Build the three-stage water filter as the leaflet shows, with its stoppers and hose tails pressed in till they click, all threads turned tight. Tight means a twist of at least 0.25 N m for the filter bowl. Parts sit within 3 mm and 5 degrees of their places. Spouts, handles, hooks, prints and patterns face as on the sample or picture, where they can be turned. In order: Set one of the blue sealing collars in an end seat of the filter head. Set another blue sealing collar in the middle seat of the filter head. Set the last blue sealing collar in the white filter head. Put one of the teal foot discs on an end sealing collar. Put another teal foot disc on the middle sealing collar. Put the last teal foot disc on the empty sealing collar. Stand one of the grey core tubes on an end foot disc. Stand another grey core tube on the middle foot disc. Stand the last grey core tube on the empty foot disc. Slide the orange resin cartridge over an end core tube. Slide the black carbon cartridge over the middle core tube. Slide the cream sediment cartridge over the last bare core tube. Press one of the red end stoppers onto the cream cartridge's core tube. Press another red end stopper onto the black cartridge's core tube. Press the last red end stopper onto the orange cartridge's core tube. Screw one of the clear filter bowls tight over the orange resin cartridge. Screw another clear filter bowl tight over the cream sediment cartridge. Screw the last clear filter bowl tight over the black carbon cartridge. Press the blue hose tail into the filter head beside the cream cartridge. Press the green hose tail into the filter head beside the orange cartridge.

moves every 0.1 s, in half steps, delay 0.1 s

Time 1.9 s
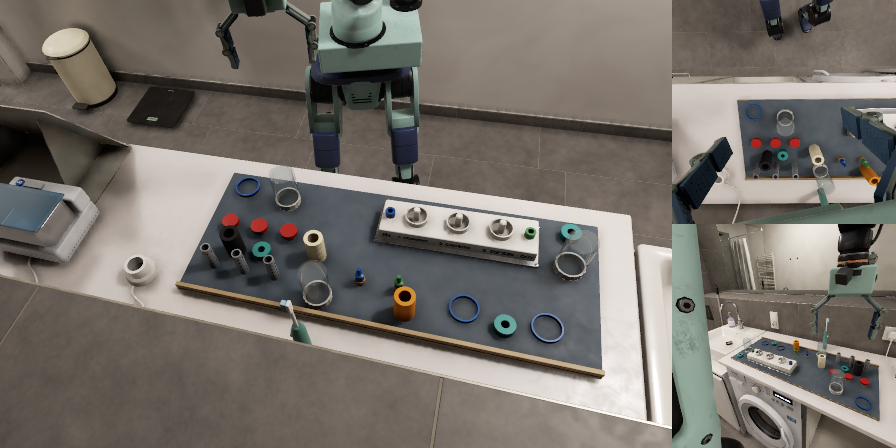C553 R454645455500600501600500500138e485566537

hold
B502503498
B508509492
B515518485
B521524480
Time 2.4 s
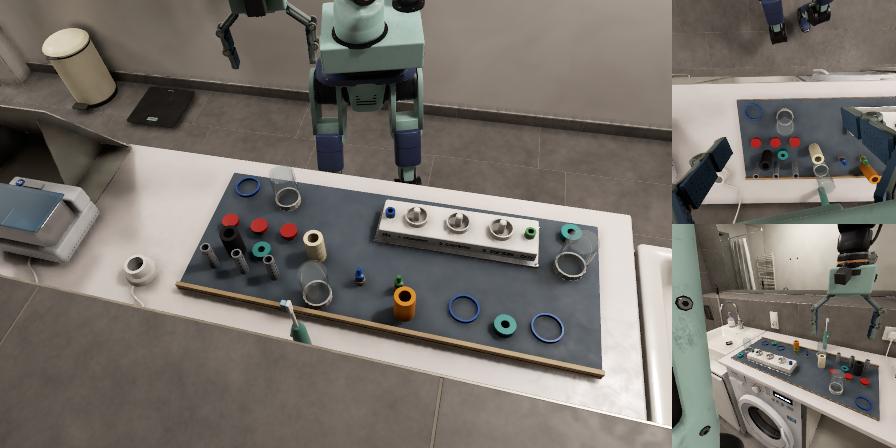C553 R455645453500600500600500497138e489566534

B523526478
B520523480
B515517485
B507509493
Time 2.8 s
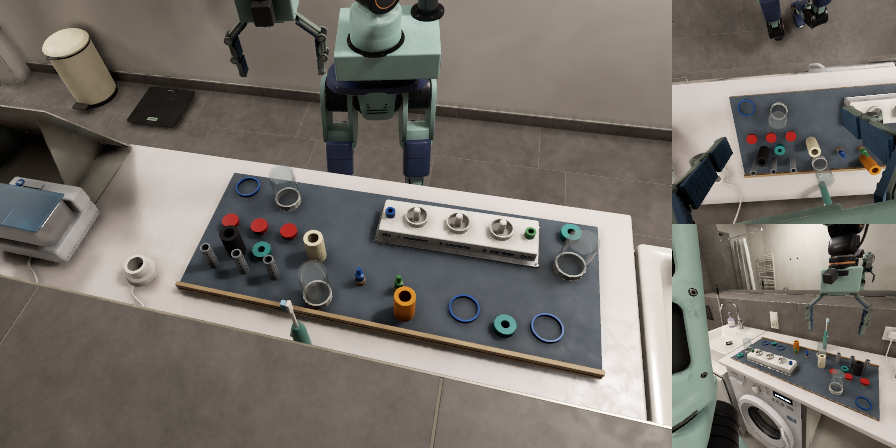C553 R460645446500600501600500492138e497566525

hold
B500500500
B501500499
B502502498
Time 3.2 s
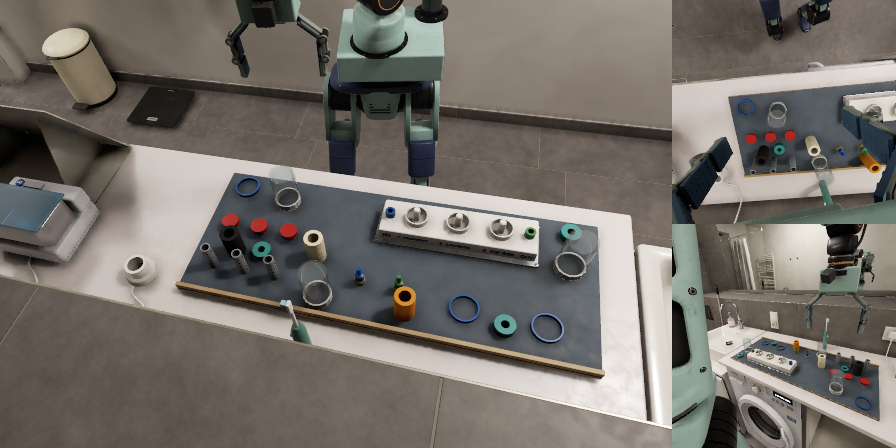C553 R460645446500600501600500491138e498566524

B503503497
B503504496
B504505496
B505506496
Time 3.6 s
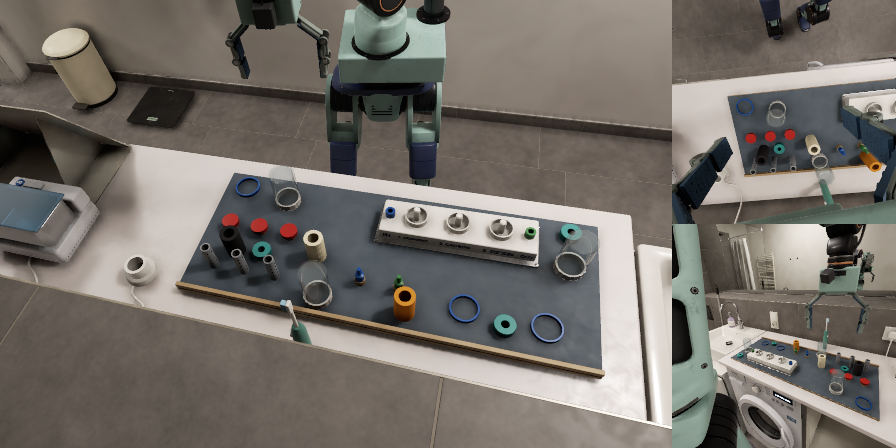C553 R460645445500600501600500490138e499566523

B505506495
B505507495
B506507494
B506507494
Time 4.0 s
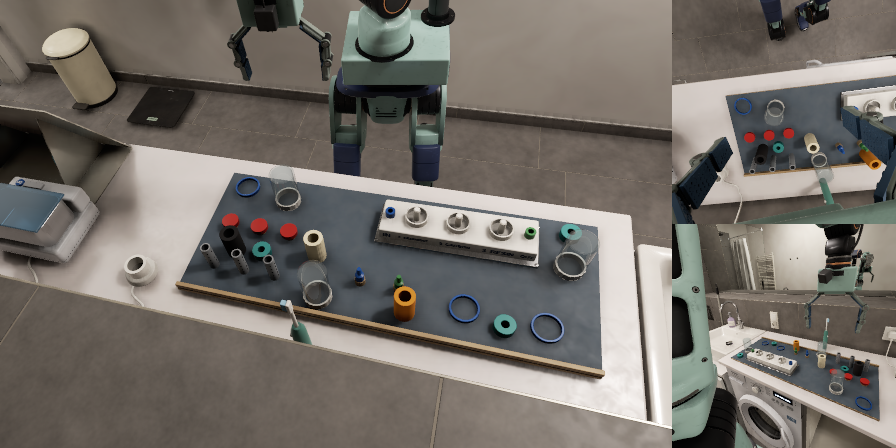C553 R461645444500600501599500489138e501566521

B506507494
B507508494
B507508493
B507508493
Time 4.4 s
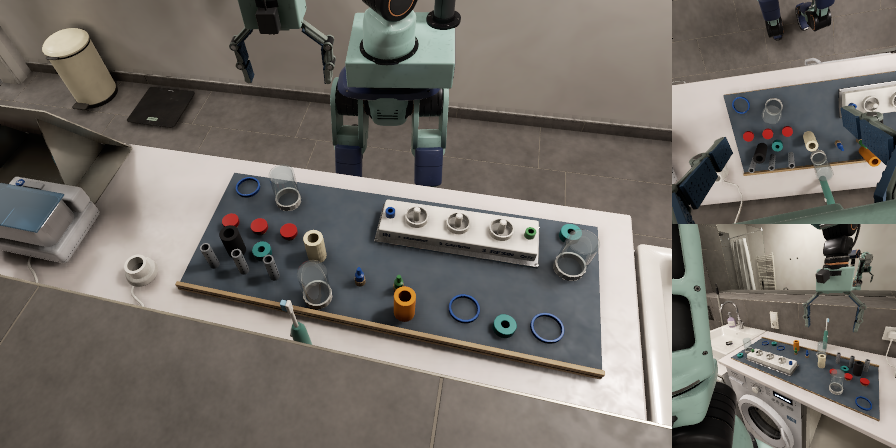C553 R463645441500600501599500487138e504566518

B507508493
B506508493
B506508493
B507508494
